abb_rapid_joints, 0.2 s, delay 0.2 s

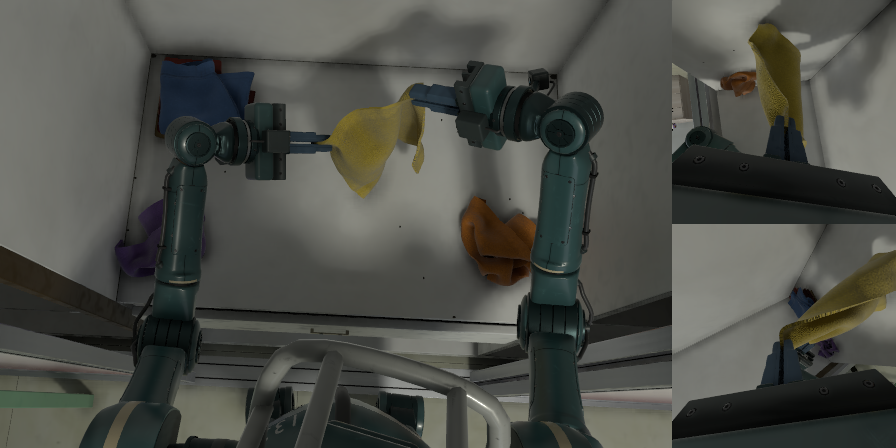R joints 43 13 -6 96 66 -90 67, 562 -92 1106, 37 80 -47, -35 -35 -87, 3. L joints 30 5 -6 90 65 -87 101, 537 43 980, 21 -87 -45, 93 4 36, 3. Torso joints 427. Base. Camera 146 14 1916, 27 0 -96, 5 -100 1
T_ROB_R: MoveAbsJ [43.3,12.5,-6.4,96.4,65.9,-89.8,66.7], vmax, fine, tool0;
T_ROB_R: g_MoveTo 2.6;
T_ROB_L: MoveAbsJ [30.1,4.7,-5.9,89.8,65.0,-86.8,101.3], vmax, fine, tool0;
T_ROB_L: g_MoveTo 2.8;
Set_torso [426.6];
Set_base [0.0,0.0,0.0];

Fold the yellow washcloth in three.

T_ROB_R: MoveAbsJ [43.9,12.0,-7.5,97.1,58.7,-88.1,75.6], vmax, fine, tool0;
T_ROB_R: g_MoveTo 0.3;
T_ROB_L: MoveAbsJ [35.1,7.5,-8.0,90.8,60.7,-87.3,100.0], vmax, fine, tool0;
T_ROB_L: g_MoveTo 0.0;
Set_base [0.2,0.1,0.0];
